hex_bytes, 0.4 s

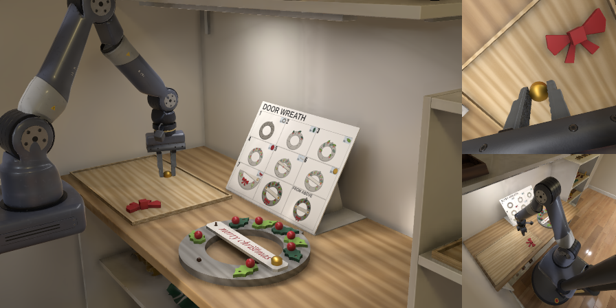R -204 567 1620, 0 100 0, -97 0 -23, 25. Base. Camera 1460, -1 30 95, 100 3 0

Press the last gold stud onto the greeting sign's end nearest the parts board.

D6662B8038027FC8F9CE5800800800
